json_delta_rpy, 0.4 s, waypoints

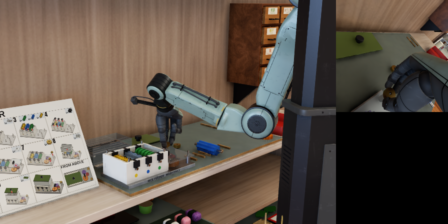R 435 334 76, 0 0 -100, 87 -49 0, 19, tips 20 35 149, 31 73 150, 8 74 150, -13 49 75. Base. Camera -1117 628 579, 95 -18 -24, -19 -98 1

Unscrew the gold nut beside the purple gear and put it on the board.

{"arm": {"position": {"x": 0.2, "y": 0.2, "z": -0.3}, "rotation": {"roll": 0.4, "pitch": 0.2, "yaw": 24.1}, "grip": 0.04, "thumb": {"thumb_x": 0.0, "thumb_y": 8.8, "thumb_z": -2.0}, "index": {"index_x": -0.8, "index_y": -4.7, "index_z": -1.8}, "middle": {"middle_x": 0.0, "middle_y": -2.9, "middle_z": -1.0}, "ring": {"ring_x": 0.0, "ring_y": 1.0, "ring_z": -5.1}}}
